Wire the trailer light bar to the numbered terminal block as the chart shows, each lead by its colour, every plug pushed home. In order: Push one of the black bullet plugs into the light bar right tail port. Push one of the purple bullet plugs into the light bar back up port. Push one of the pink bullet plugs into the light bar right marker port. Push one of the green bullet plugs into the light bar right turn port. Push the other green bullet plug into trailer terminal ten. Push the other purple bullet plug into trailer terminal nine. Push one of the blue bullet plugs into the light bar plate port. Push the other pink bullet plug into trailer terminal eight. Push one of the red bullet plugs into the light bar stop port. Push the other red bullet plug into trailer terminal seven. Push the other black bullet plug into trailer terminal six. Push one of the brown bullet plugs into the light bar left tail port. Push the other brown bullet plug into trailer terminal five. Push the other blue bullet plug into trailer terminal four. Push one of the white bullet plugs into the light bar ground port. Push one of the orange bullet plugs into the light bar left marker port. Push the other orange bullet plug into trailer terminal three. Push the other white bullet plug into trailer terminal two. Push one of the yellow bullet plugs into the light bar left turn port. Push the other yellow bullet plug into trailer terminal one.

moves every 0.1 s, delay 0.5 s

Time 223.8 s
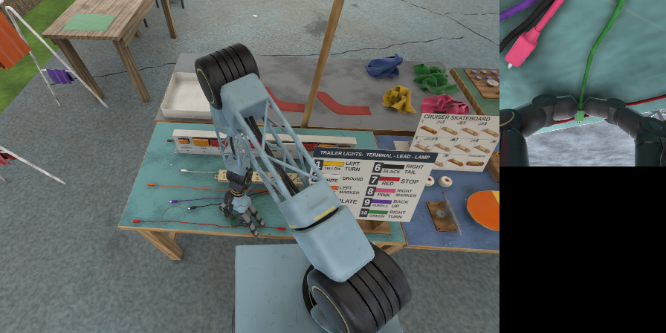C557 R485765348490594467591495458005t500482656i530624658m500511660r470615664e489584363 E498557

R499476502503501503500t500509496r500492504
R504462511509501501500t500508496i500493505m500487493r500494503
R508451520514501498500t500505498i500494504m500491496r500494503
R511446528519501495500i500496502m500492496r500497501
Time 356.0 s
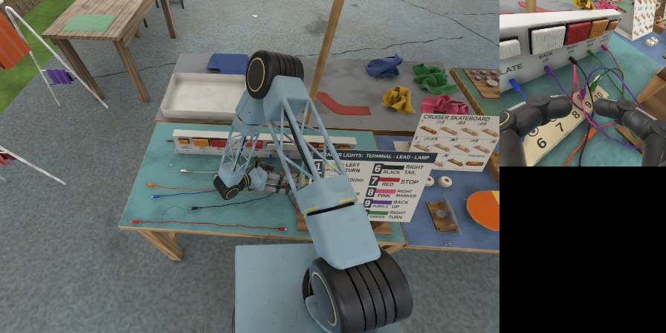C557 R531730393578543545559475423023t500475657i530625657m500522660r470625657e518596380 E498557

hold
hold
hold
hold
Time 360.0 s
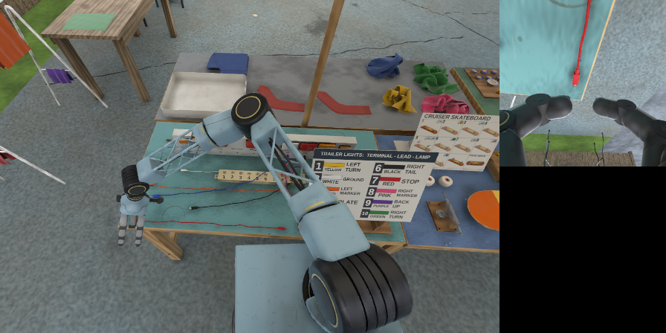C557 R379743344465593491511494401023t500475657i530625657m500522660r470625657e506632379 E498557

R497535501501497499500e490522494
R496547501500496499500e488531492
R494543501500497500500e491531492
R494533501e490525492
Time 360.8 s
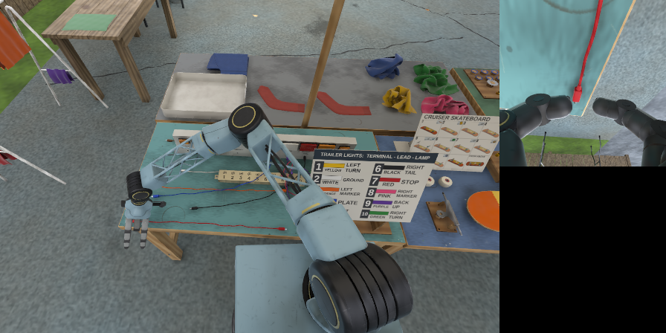C557 R378757345466593490515495401023t500475657i530625657m500522660r470625657e504640377 E498557

hold
hold
R500501500t500499502
R499502500
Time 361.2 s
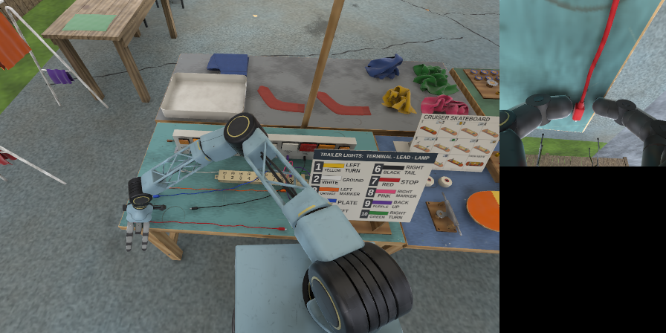C557 R375765345466594490516496401022t500476657i530625657m500522660r470625657e500647375 E498557

hold
R499502499
Rt500498502
hold
R499503499t500502501m500496500
Rt500504501m500495500
Rm500495500
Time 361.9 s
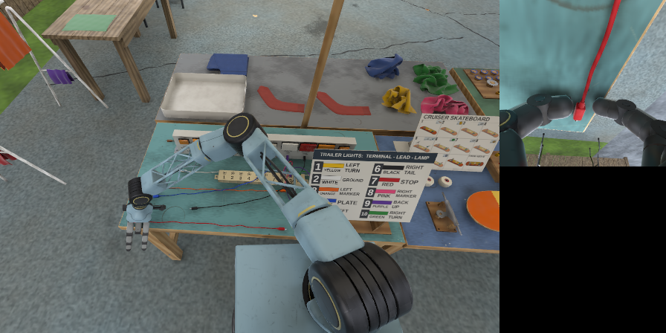C557 R375765345466593491516496401021t500477657i530625657m500522660r470625657e499647375 E498557

Rm500495500
Rt500503501m500495500
Rm500495500
R500504498t500503501m500495500
Rt500503501m500495500
Rt500503501m500495500
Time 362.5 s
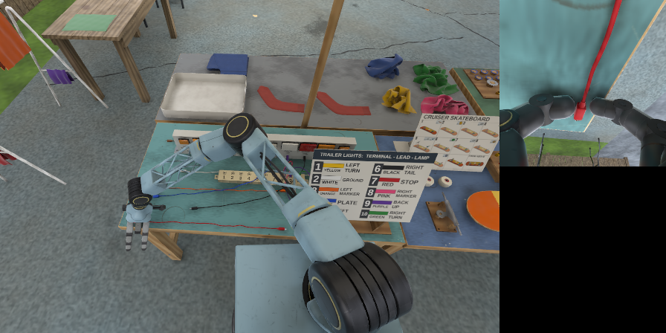C557 R375765345466593491516496401015t500480657i530625657m500518660r470625657e499647374 E498557

Rt500500499m500497499
Rt500503498i500496503m500492495r500495504
Rt500507496i500493506m500487492r500493506
Rt500508496i500493506m500486491r500492506
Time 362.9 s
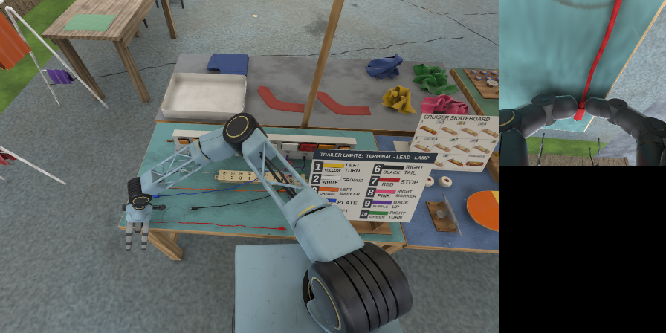C557 R374765345466593491516496401007t500482657i530625657m500512660r470625657e499647374 E498557

Rt500509497i500492506r500492506
Ri500492506m500485492r500492506
Ri500492506r500492505
Ri500492505r500492505
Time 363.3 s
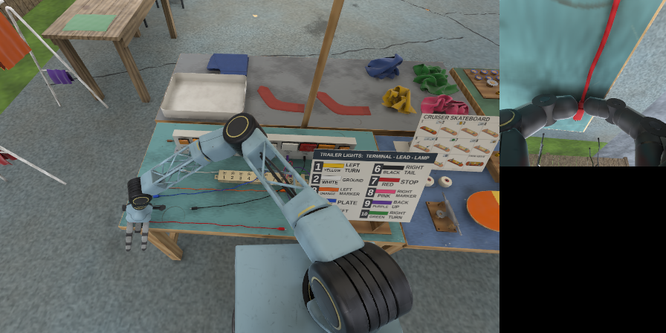C557 R374765345466593491516496401005t500482657i530624658m500511660r470624657e499647374 E498557

Ri500492505m500485491r500492505
Rt500509496i500493504r500492504e494489499
Ri500492504r500492504e486476497
R499503499r500493504e480467494
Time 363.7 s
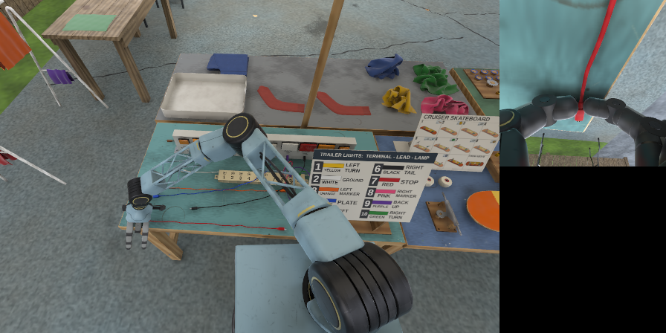C557 R374765345466593491516496401005t500482657i530614665m500511660r470614665e499647374 E498557

Ri500494503e479468492
Ri500495502r500496503e478469490
R500503499
Re477471488
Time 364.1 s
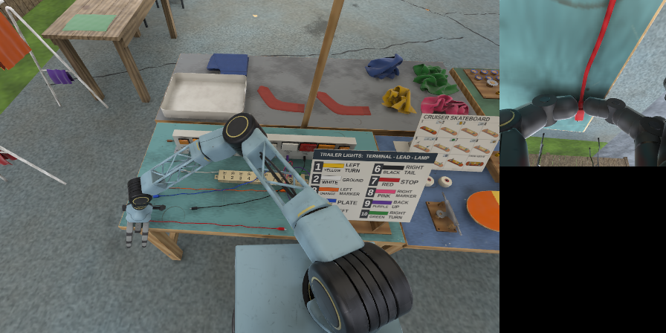C557 R374765345466593490516496401005t500482657i530605671m500511660r470604671e498645374 E498557

Re475469484
R500503499500500500500e475471483
Re480479485
Re480483485
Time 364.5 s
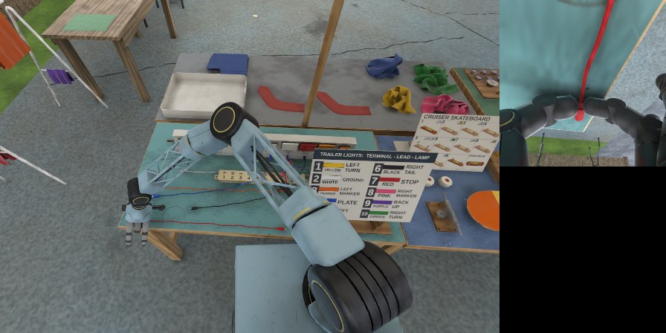C557 R374765345466593490516496401005t500483657i530597675m500511660r470598675e490632372 E498557

R500502499e481485485
Re484486486
Re485487486
Re486490487
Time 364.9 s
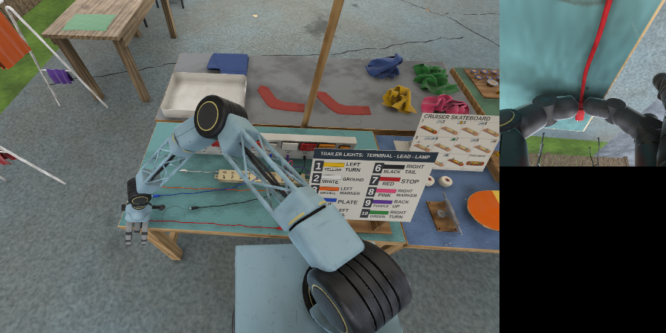C557 R375764345465593491516496401004t500483657i530595676m500511660r470596676e482620367 E498557

Re488491488
Re488492488
Re488495489
Re490495490
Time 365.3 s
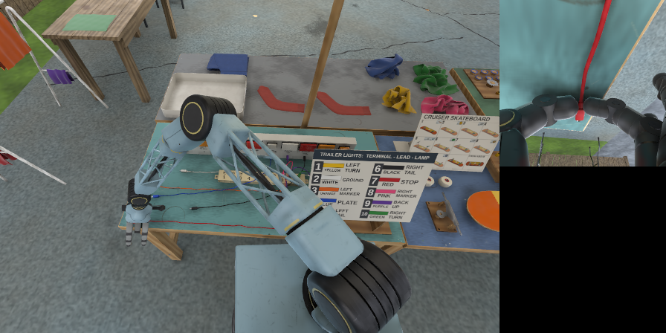C557 R374765344465593490516496401004t500483657i530595676m500511660r470596676e474613360 E498557

R500502500e493497493
Re496499496
hold
hold
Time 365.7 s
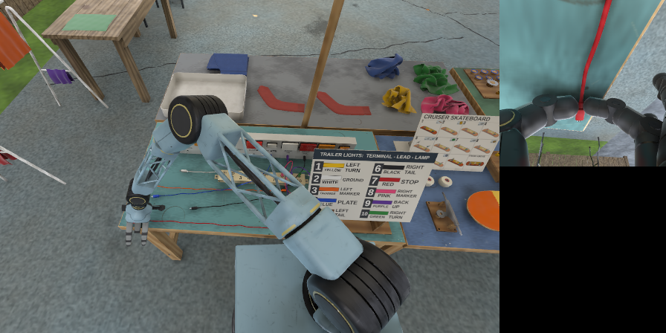C557 R374765345465593490516496401004t500483657i530595676m500511660r470596676e469609355 E498557

R501489500
R504475500
R515459501499500500500
R528451501498501501500t500506497i500499501m500489494r500498500
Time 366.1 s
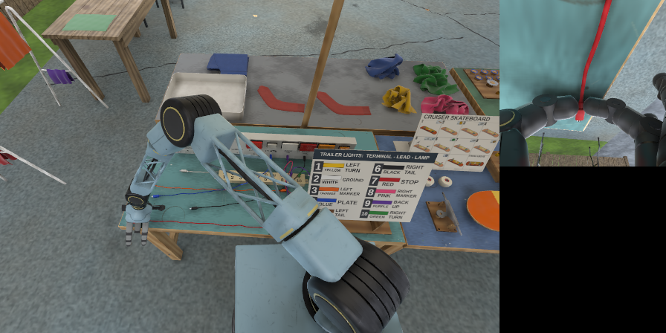C557 R375765345466593490516496401004t500483657i530595676m500511660r470596676e466607353 E498557

R537446503494507503500t500507496m500488493
R541446502490514506500t500508496m500487492r500499500
R544446503488522508500t500509495m500485491
R545447502487527509500
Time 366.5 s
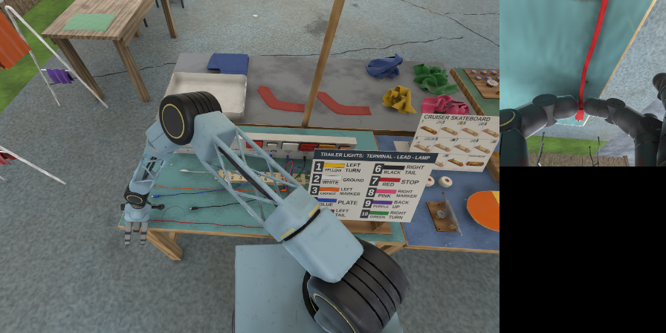C557 R375761345466593490516496401004t500483657i530595676m500510660r470596676e468602352 E498557

R544449501488529508500t500510495m500484491
R544453500490530508500
R542456500494529506500e523446474
R540460499497528503500e513447465
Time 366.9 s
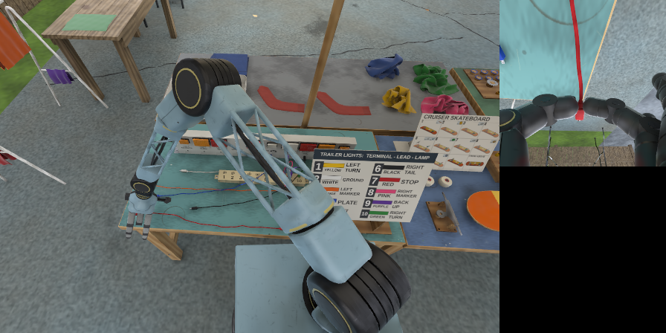C557 R388741345461591488507490401004t500483658i530594677m500510660r470594676e482583357 E498557

R538463499499527501500
R537465499502525499500
R536466499504523498500
R534467499505521497500
